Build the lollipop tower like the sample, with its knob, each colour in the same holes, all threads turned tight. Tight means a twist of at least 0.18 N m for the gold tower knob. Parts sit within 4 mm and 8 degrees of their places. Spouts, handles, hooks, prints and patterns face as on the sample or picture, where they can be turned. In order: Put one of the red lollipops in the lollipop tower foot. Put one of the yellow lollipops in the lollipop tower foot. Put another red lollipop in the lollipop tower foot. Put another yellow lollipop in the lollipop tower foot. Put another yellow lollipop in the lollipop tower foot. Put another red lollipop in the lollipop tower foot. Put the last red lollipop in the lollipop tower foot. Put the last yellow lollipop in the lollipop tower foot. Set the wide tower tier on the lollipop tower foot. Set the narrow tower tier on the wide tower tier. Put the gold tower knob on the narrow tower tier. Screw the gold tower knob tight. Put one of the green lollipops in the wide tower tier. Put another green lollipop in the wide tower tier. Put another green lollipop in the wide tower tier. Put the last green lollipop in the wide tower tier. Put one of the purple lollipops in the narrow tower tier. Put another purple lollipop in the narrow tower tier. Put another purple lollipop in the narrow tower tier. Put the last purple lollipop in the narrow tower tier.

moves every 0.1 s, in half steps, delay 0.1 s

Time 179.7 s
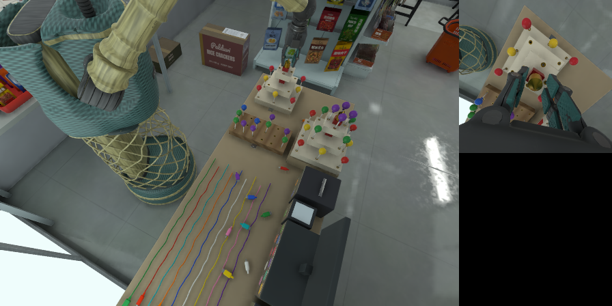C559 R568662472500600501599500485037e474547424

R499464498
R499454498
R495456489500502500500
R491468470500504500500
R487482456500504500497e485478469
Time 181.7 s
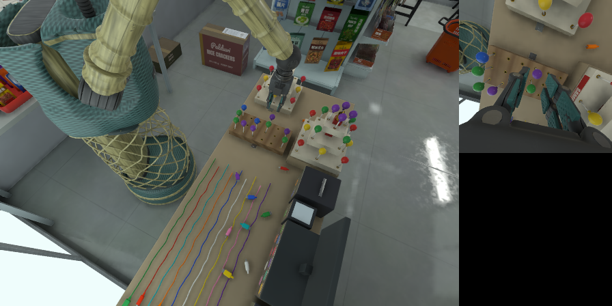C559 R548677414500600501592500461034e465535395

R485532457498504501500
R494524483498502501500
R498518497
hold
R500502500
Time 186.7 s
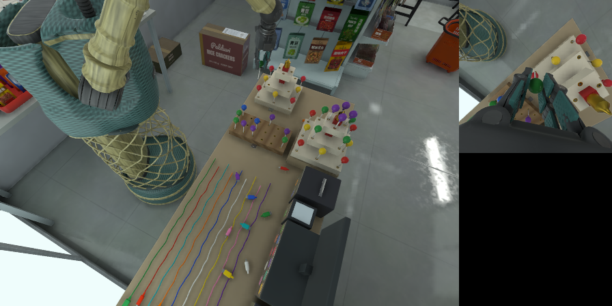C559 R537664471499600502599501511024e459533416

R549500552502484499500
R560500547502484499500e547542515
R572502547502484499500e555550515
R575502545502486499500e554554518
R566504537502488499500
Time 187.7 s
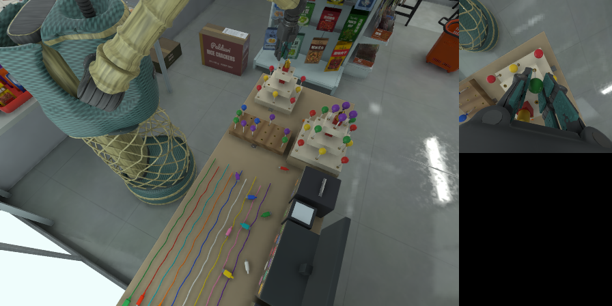C559 R563667491498600504595500532024e479553425

R497502499
hold
hold
hold
R498502501
R498506501
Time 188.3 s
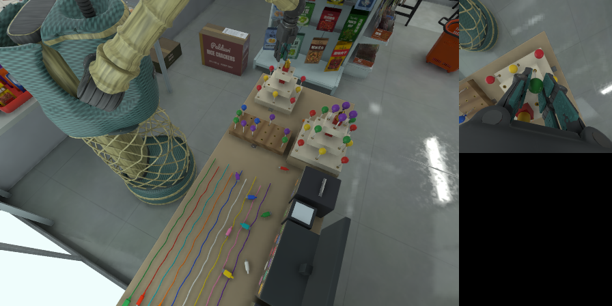C559 R562668491498600504595500532024e479553425

R498508501
R498510501
R500510500
R500510500
R500510500
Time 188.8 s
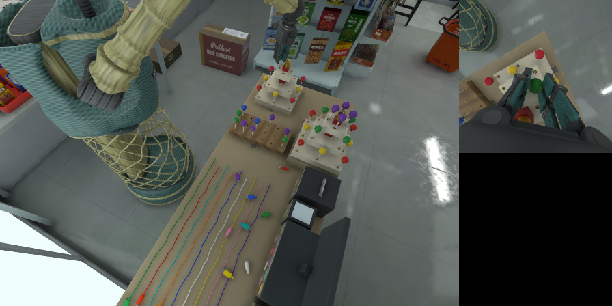C559 R562671491498600504595500532024e480554426

R500510500
R500510500
R500510500
R501510502
R501510502
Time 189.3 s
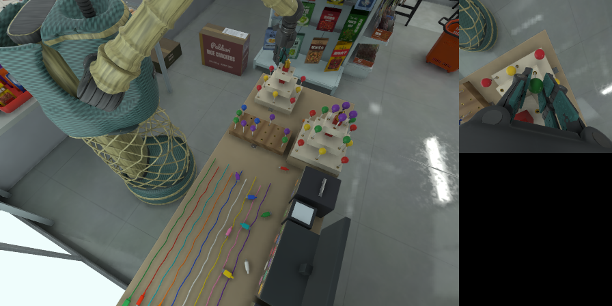C559 R562674491498600504595500532024e481555426

R500510500
R500510500
R500510500
R501510502
R500508500
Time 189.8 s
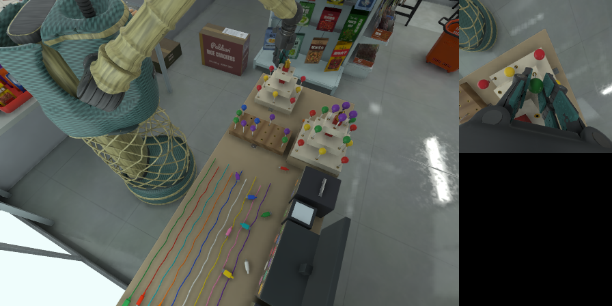C559 R563676491498600504595500532024e481556427

hold
hold
R500500500
hold
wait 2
R500500500500500500511
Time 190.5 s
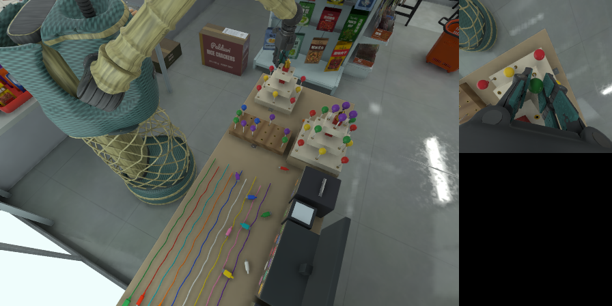C559 R563677491498600504595500532024e482557427

hold
hold
hold
R500494500
R500484500
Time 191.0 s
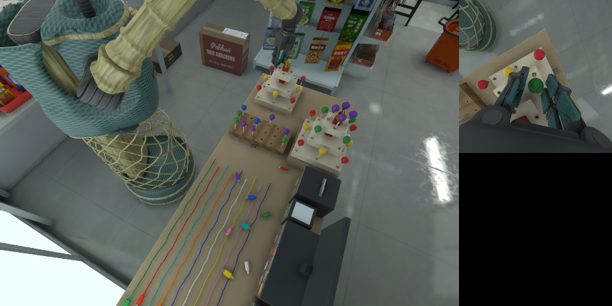C559 R563677491498600504595500532035e482557427

R497472499
R493464497
R484460493499496498500
R468464487499492498500
R454474479500490500500
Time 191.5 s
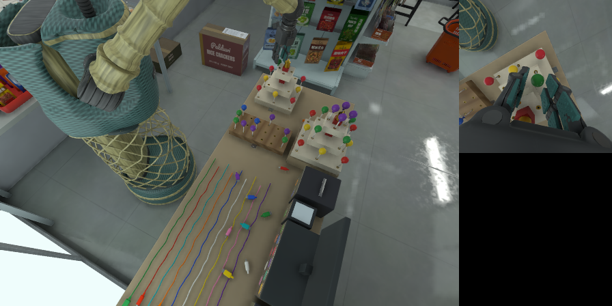C559 R561669490499600504594500533035e478552426

R449482475500490500500e474464467
R449490471500488500500
R443500465498486501500
R438504458498484501500
R439510451500482500500
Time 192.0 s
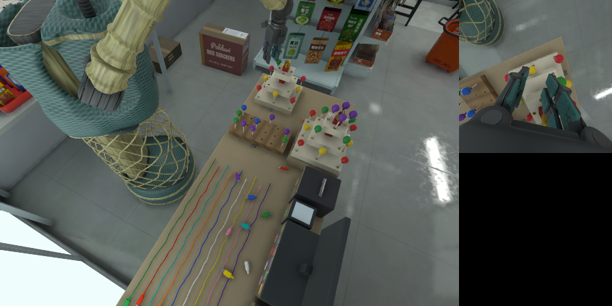C559 R547666483499600503590499543035e470542418

R442514442500482500500
R448516436498482501500e483476447
R451516429498480501500e486480440
R454518420498480501500e486482436
R456520412498478501500e486486433
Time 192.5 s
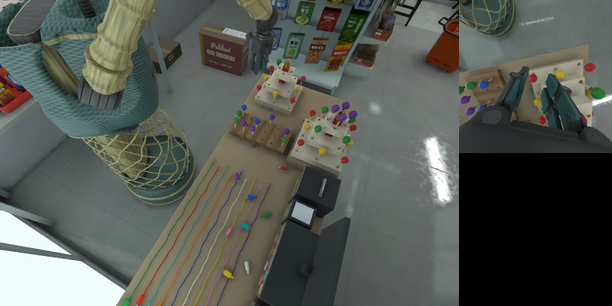C559 R532669467500600502581499558035e464534405

R462520406499478498500e486488429
R465522404499478498500
R466522401498476501500
R466522401498476501500
R464522402497478499500e485498427
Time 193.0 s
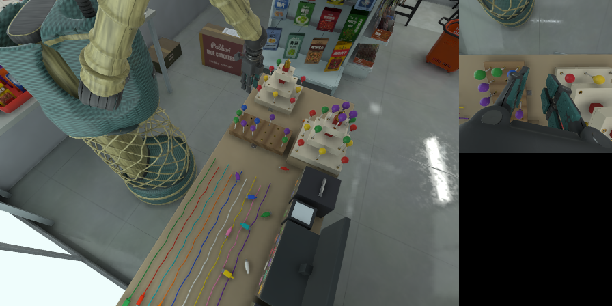C559 R521675441500600502567498574035e459531385

R464520405497478499500
R461520409498478501500
R461520416498480501500
R466518431497482499500
R474516450496488500500e486500471
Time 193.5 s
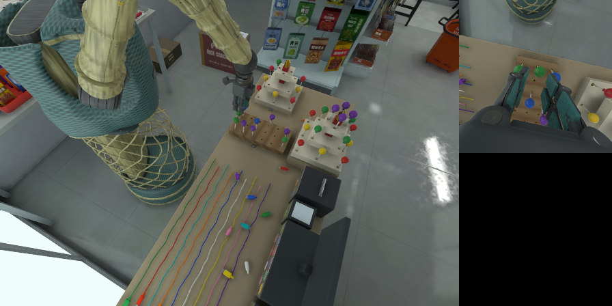C559 R511681416500600502550498586035e454531365

R485516476498494501500e501504487
R495516492e508504502
R499512498e508502509
R500506500497500499500e504502507
Re502500503
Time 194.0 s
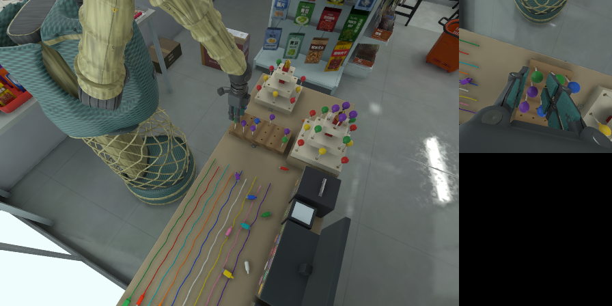C559 R507686409500600501545499589035e453531362

hold
hold
R499500503
hold
hold
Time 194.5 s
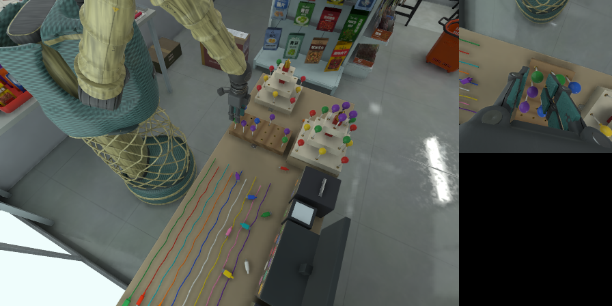C559 R507686409501600500545500589035e454531362

hold
R499502503
hold
hold
R500498500
hold
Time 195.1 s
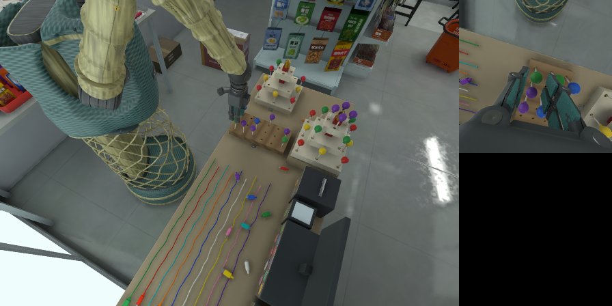C559 R507686409500600500545500589035e454531363

R498508501
R498518504
R499528503503498501500
R498534501
R499530498500500500500
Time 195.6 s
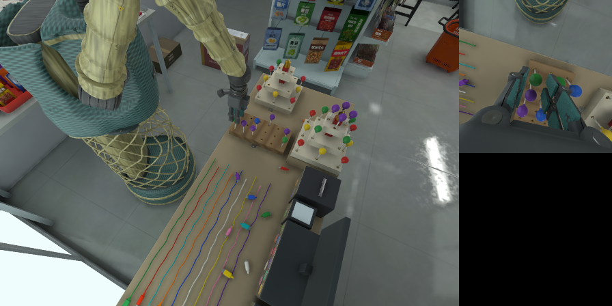C559 R507689410500600500544499590035e457533364

R500520500
R499510503
R498506501
hold
hold
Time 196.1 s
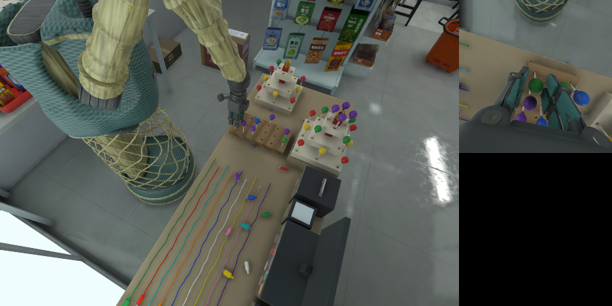C559 R507695409500600500544499590035e461535367

R501498502500500500486
hold
R500500500
hold
hold
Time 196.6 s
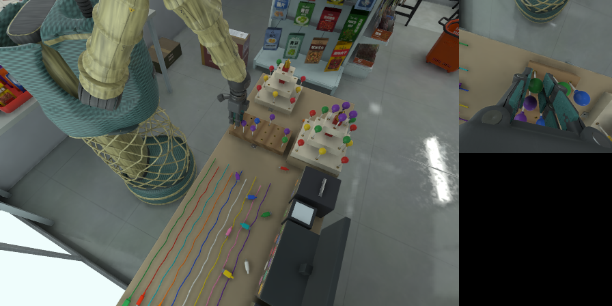C559 R507695409500600501544499590024e461535367

R498490501500500500496
R498476501
R500452500e465484470
R501434502e450480458
R505422508500498500500e448480459
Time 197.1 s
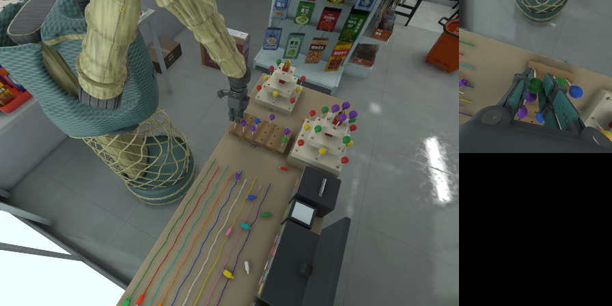C559 R507687409501600501544499590023e456532364

R512420516500494500500e456484464
R517426523500492500500e466488472
R517438523500492500500
R516454521500492500500
R516468521500492500500
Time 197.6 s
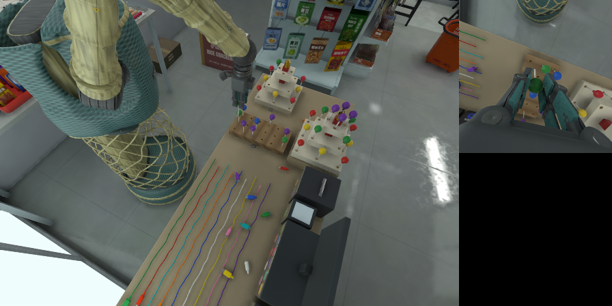C559 R510668414501600501539499592023e445528356

R520482525500490500500
R525488532502486499500
R534494547502482499500e538518507
R547498563502476499500e552526519
R557502575502472499500e561530530
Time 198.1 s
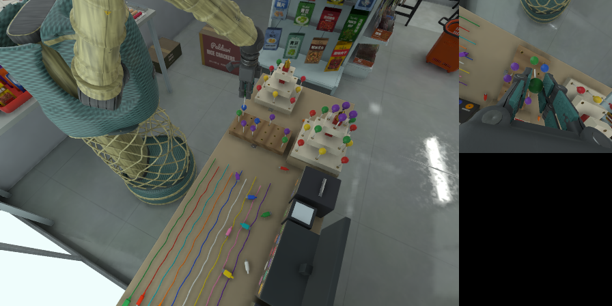C559 R517664423501600501526499597023e449530357

R561502582503468498500
R561500582503466498500
R561500582503468498500
R562500584502468496500
R562500584502468496500e559540541
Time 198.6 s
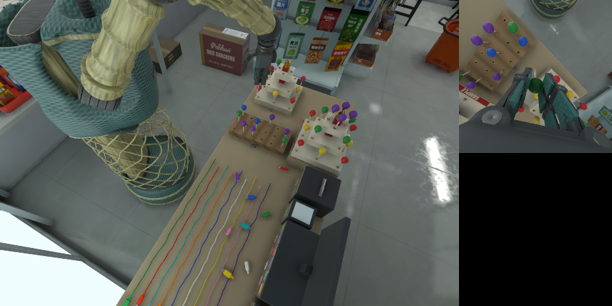C559 R534664445501600503496497600023e466539367

R557500580502468496500e555542539
R555502572502472496500e549540540
R543506558502478496500
R532508544501482497500
R518512524
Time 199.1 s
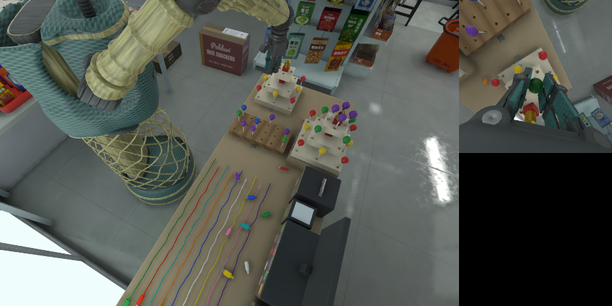C559 R549665464502600505471496596023e480549378

R505516508502496499500
R500514500
R499508498
hold
hold
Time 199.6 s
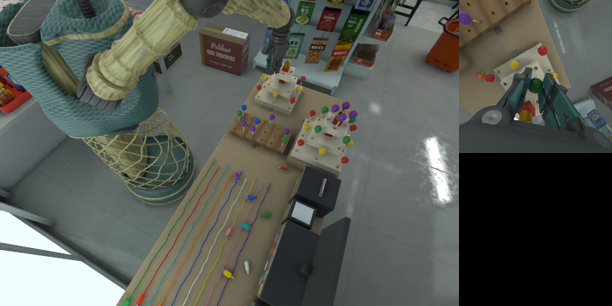C559 R550668466503600505468496595023e483552381

R500500500
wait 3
R498500501
R497504499501500502500
R497506499503500501500
R498510501
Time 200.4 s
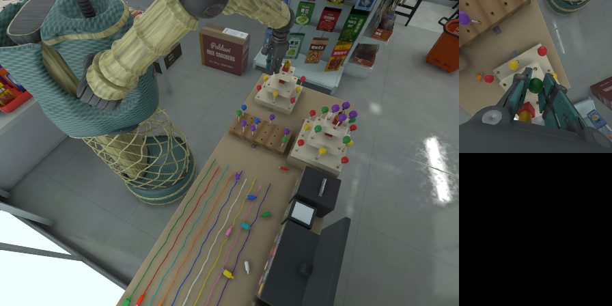C559 R550669466502600506468495595023e483553381

R498510501
R498510501
R500510500
R500512500
R500510500
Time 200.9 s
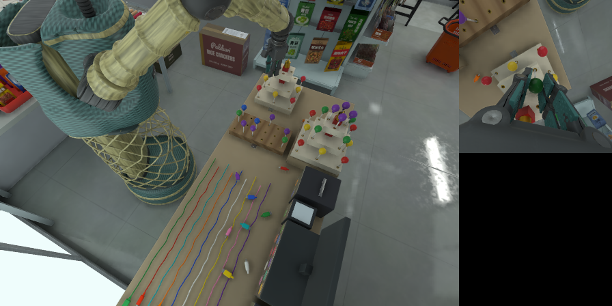C559 R550672466503600507468495594023e484554381

R500510500
R500510500
R499510498
R499510498e506508494
R499510498
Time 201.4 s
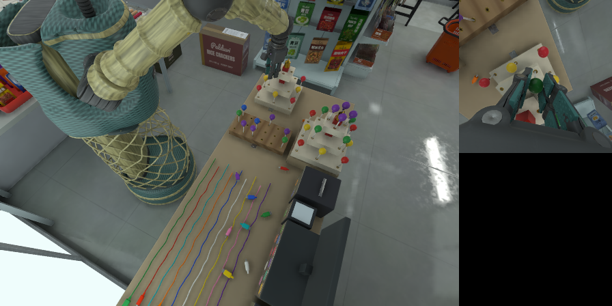C559 R550674466503600507468494594023e485554381

R499510498
R500510500
R500508500
hold
hold
R500500500
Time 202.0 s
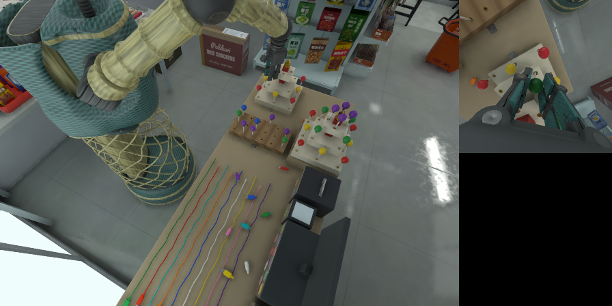C559 R550676466503600507468494594023e486556381

hold
hold
hold
R500500500500500500511
hold
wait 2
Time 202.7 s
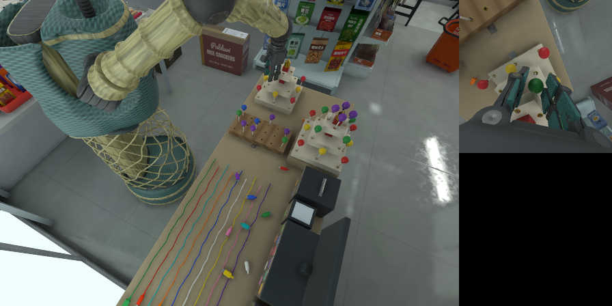C559 R550677466502600507468494594034e486556381

R501496502
R500486500
R499476498
R500466496
R501462487498498501500
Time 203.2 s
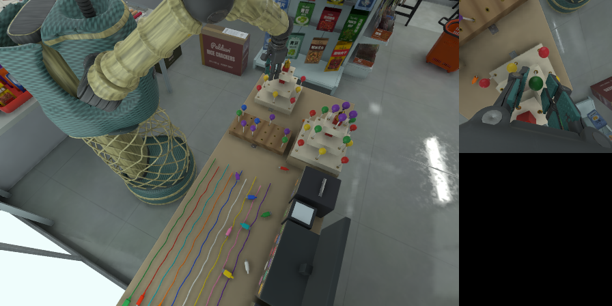C559 R550674465503600507468494594035e485555380

R505464471498492501500
R506472456500488500500e491498451
R506482446500486500500e493504448
R507492444497484499500e494506449
R509500440497482499500
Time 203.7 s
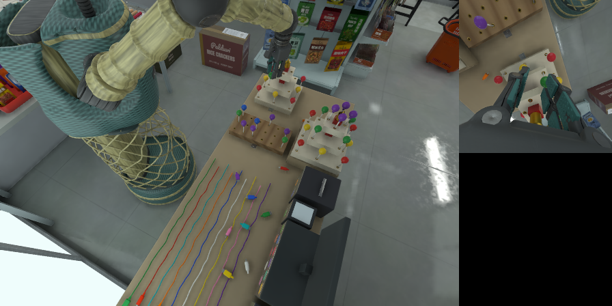C559 R551666456502600507460495592035e482553371

R510506430497480499500
R510516414497478499500
R511522405497476499500e494526426
R514526402496474500500e496534422
R514530399496472500500
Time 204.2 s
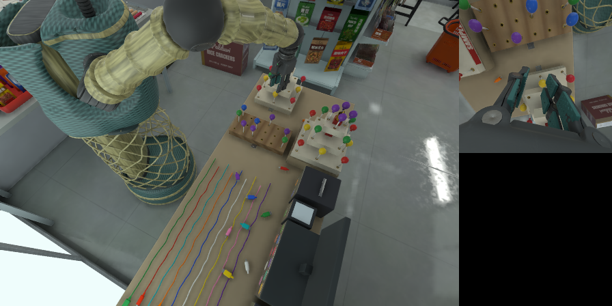C559 R554668436502600505443497582035e480557354

R513530397498472501500
R512526398497472499500
R513526400497472499500e485534431
R514526402496472500500e485538431
R514528402496474500500e484538437
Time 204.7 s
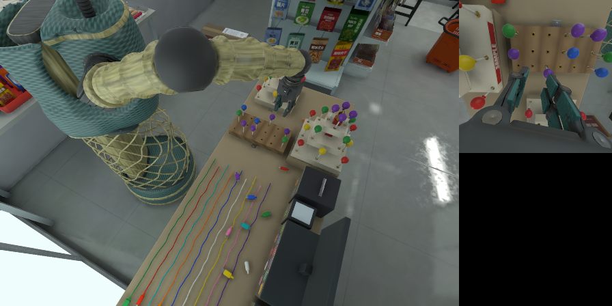C559 R557676408501600503423499564035e476566334

R512528407497476499500e484534444
R509524421498478501500e486528455
R508518441498484501500e490522469
R504518469497490499500e497514483
R500518488
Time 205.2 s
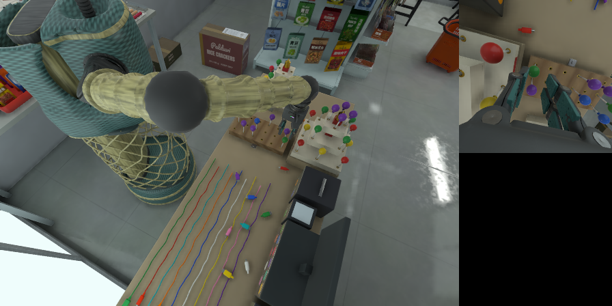C559 R561683384500600502411499546035e472575319

R499512498
hold
hold
R499502503
R499510503
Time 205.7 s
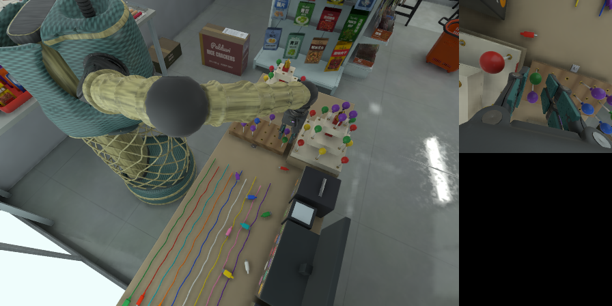C559 R561686383501600501410500544035e473576319

R498522504
R497532502
R498534501
R500526500
R501518502
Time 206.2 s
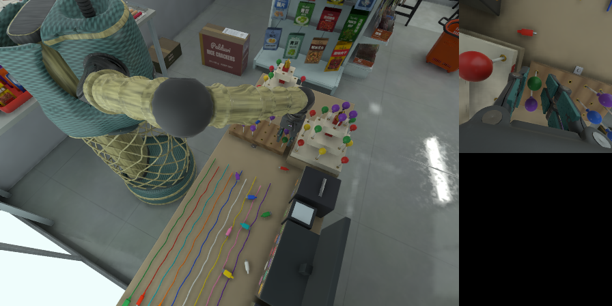C559 R560693383500600501410500544035e475578320

R499510503
R498506501
hold
hold
R500498500500500500486
hold
